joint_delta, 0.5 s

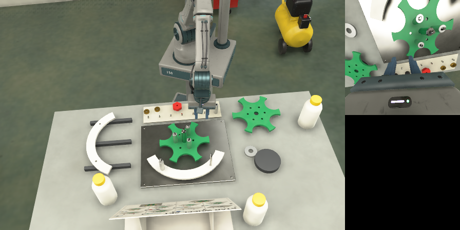R joints -43 24 -21 110 11 48 0, 479 204 133, 0 0 -100, 29 -96 0, 34. Torso joints 551. Base. Camera 1306 450 1259, -56 -26 -79, -34 94 -7

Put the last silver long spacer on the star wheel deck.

R390438513676492381568500 B500500500
